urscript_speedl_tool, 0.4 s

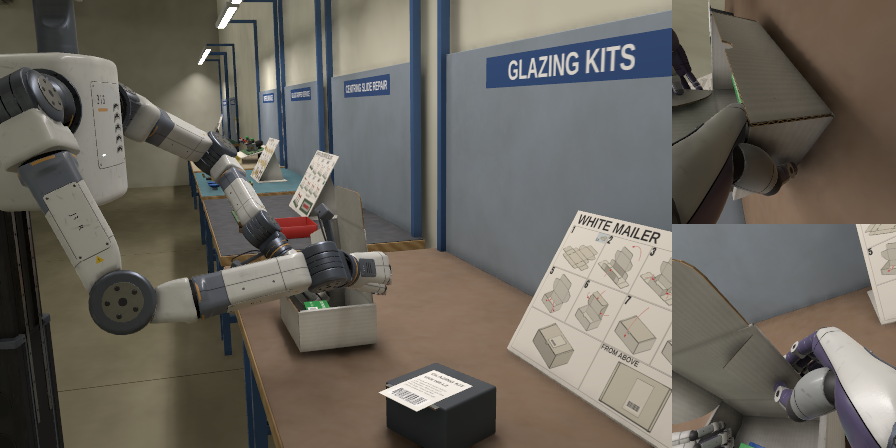R 43 331 1242, -14 41 90, 98 -4 17, 7, tips 15 42 120, 20 62 124, 4 64 125, -12 65 121, -28 61 109. L -60 458 1420, 56 80 22, -26 -8 96, 4, tips 15 -36 124, 21 -55 124, 4 -55 124, -13 -54 121, -27 -53 108. Base. Camera 480, -1 18 98, 100 3 0

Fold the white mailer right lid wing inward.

speedl(in_tool([-0.022, 0.000, -0.055, 0.11, 0.01, -0.01]), a=5) # right
rq_move(149) # right
set_thumb([-0.002, -0.060, 0.011]) # right
set_index([0.003, 0.037, 0.003]) # right
set_middle([0.001, 0.027, 0.003]) # right
set_ring([0.000, 0.015, 0.000]) # right
set_little([0.003, 0.034, 0.000]) # right
speedl(in_tool([0.000, 0.000, 0.000, 0.00, 0.00, 0.00]), a=5) # left
rq_move(255) # left
set_thumb([0.000, 0.000, 0.000]) # left
set_index([0.000, 0.000, 0.000]) # left
set_middle([0.000, 0.000, 0.000]) # left
set_ring([0.000, 0.000, 0.000]) # left
set_little([0.000, 0.000, 0.000]) # left
set_base([0.000, 0.000, 0.002])
